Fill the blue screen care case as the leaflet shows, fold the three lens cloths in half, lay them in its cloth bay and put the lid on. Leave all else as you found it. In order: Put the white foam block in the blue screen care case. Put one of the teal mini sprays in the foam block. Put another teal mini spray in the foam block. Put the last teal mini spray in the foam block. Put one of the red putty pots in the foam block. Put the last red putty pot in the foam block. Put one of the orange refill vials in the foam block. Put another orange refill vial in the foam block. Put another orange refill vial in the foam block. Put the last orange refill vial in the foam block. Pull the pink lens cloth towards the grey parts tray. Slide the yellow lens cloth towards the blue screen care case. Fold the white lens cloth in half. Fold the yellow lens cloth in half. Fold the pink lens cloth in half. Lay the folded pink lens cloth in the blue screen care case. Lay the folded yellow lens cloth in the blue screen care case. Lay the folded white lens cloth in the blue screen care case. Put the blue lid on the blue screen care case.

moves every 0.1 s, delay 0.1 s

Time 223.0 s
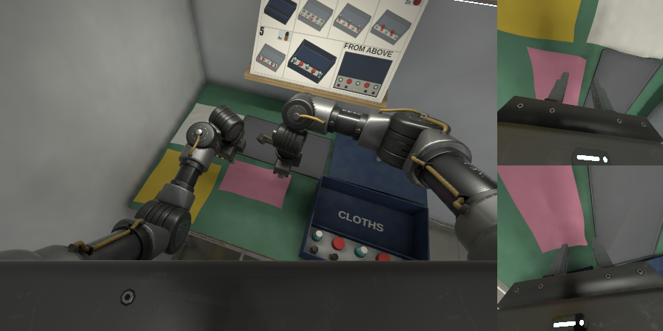C559 R528675349505599514532485594043e579594320 L485675363504599515538484591042e450628287 E500560

R501500505502493499500e503491504 L487500496505513502500
R501499506502493500500e503491504 L485500496506515503500
R501499506502492500500e504491504 L484500496506516503500
R501499506502492500500e504492503 L484500496506516503500
R501500506502492499500 L484500496507516503500
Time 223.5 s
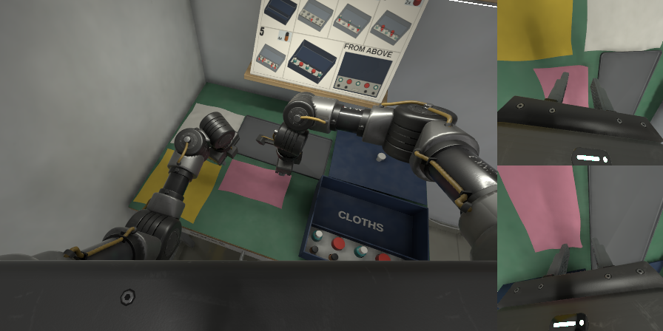C559 R528675352504598517521482596043e581590322 L479675361504597523558479579042e445632283 E500560

R501500506502492499500 L484500496507516503500
R501500507503492500500 L484500496507516503500
R501500507503492500500 L484500496506516503500
R501500506502492500500 L485500496506516503500e481504493
R499499506502492500500 L487500495507516503500e480503494
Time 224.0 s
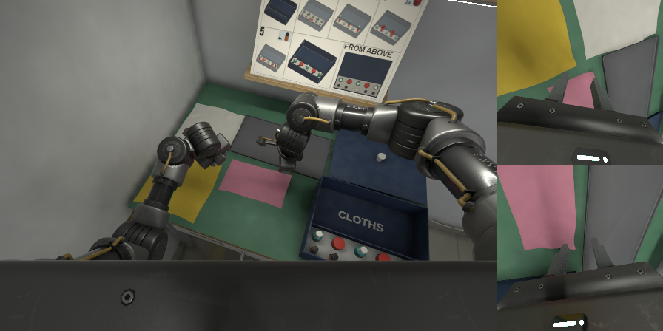C559 R529675355502598522508478597043e582589323 L472675360507594532577474558042e437635277 E500560

R499499507502492499500 L488500495507516504500e477503494
R498500507502492499500 L491501495506516504500e480502494
R499500507501492498500 L494500497504517504500e484499498
R500501506500492498500 L497501497503517505500e488498501
R500500506500491497500 L499501498502517506500
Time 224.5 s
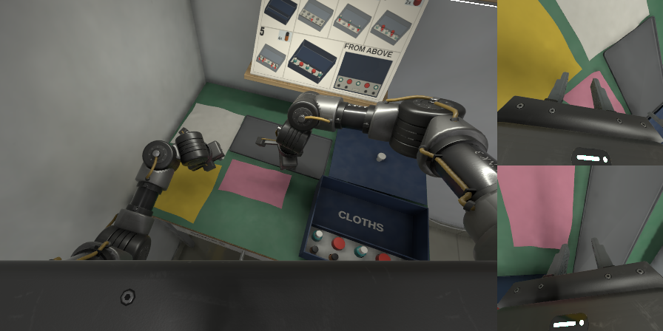C559 R528675358501597524495476597043e583588323 L467675358511592539591475533042e427636275 E500560

R499501506500491497500 L501501498502516506500
R498500506500491496500 L501501498502516506500
R498500506499492496500 L501501497502516506500
R498500506499491496500 L501501497502516506500
R498501506499491497500 L502501498502516506500
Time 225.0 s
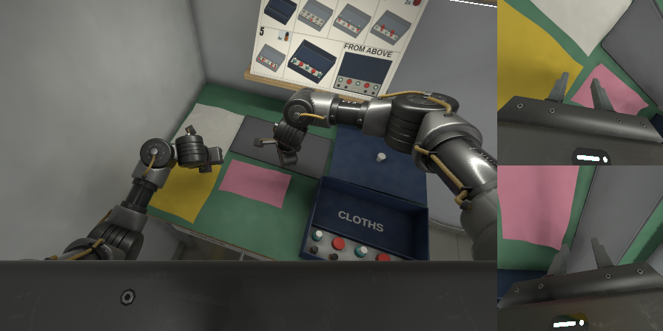C559 R528675361503597523480478595043e579586325 L467676357512591539599484506042e423635277 E500560

R498501506500491497500 L503501498502517506500
R498500507500492496500 L503501498502517506500
R497500506500492496500 L504501497502517506500
R496500506499492496500 L503501497502516506500
R497501506499491497500 L503501497502516507500
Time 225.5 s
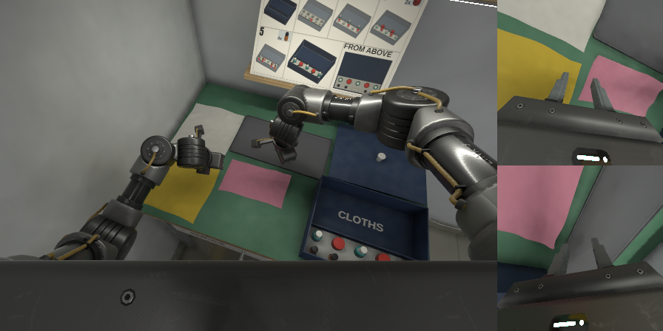C559 R526676364505597523465480592043e575584326 L469676355513591539598495479042e419633279 E500560

R497501506499491497500 L504501497502516507500
R497501505500491496500 L504501497502516506500e492494510
R496501505500492496500 L504501496501515505500e495494509
R495500505499493497500 L505501494499514505500e500494511
R493501506497493497500 L508502491497513504500e506493513
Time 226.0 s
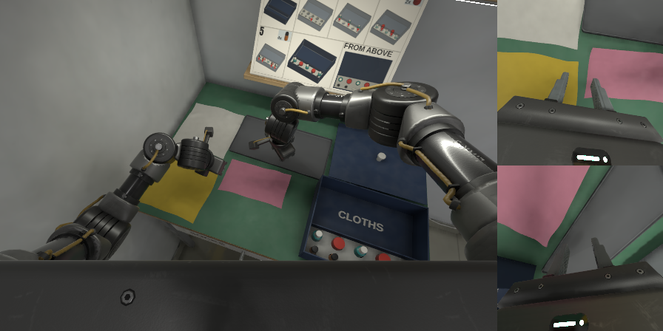C559 R525676367508597523452484586043e570583327 L470677354514591538589505454042e415630283 E500560

R493501506496494497500 L510502489494512504500
R491502506496494497500 L513501489493511503500e509488522
R491501506496494498500 L513500487492510503500e497476535
R489502505496494498500 L512501486492510503500e487467543
R489502505496494497500 L509502485492510503500e489466541
